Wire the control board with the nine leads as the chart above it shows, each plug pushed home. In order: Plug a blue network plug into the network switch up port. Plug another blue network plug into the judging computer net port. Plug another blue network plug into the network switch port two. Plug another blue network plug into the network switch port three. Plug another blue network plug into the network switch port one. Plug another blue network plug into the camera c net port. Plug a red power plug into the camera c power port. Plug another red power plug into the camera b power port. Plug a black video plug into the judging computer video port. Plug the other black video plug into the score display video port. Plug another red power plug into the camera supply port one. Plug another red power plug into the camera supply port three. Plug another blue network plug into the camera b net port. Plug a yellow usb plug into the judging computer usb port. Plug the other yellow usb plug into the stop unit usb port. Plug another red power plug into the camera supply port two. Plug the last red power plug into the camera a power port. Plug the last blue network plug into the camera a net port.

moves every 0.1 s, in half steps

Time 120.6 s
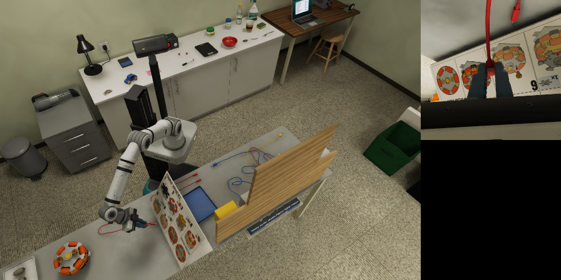C552 R413832372557582503492502600011e407758452

R503344497495544491500
R504350500494546489500
R503378503494540489500
R502410505495532491500
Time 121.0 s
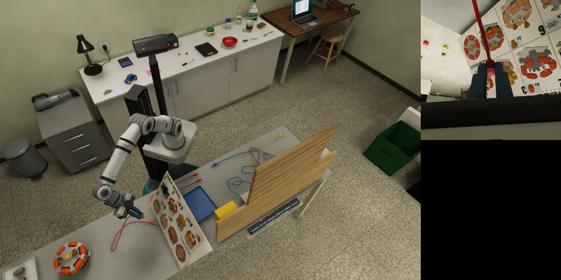C552 R414804372561577482522506597011e410742467

R503438503497524492500
R503440503497522492500
R504406502495532485500
R505366504492542477500
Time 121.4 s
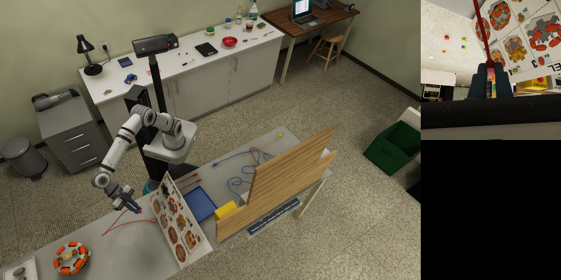C552 R414787373562571467542506591011e412735476

R506342502486544470500
R507338499483540467500
R504338491482534465500
R504336491480528464500
